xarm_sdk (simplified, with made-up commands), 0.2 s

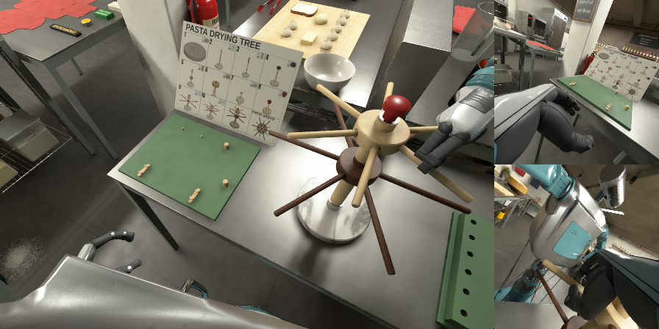R 403 -195 310, -35 20 -91, -66 63 40, 2, tips 19 33 106, 19 56 108, 6 45 63. L 202 324 61, 60 -62 -50, -71 -70 1, 54, tips 15 -12 124, 21 -81 125, 4 -81 125. Base. Camera 113 20 635, 56 16 -81, 27 -96 0
right.set_servo_cartesian([403.2, -195.2, 310.3, 156.5, -5.0, -131.5])
right.set_gripper_position(17)
right.move_thumb(19.0, 33.5, 106.5)
right.move_index(19.4, 56.2, 108.3)
right.move_middle(6.2, 44.6, 63.0)
left.set_servo_cartesian([202.3, 324.1, 61.3, 179.1, -59.9, -44.7])
left.set_gripper_position(478)
left.move_thumb(15.4, -12.2, 124.1)
left.move_index(21.1, -81.0, 125.3)
left.move_middle(4.2, -81.1, 124.9)
base.move(0.0, 0.0, 0.0)

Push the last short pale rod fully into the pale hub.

right.set_gripper_position(38)
right.move_thumb(19.0, 31.5, 106.5)
right.move_index(19.3, 57.6, 108.1)
right.move_middle(6.3, 44.6, 62.9)
left.move_thumb(15.8, -12.5, 124.1)
left.move_middle(4.4, -81.5, 124.9)
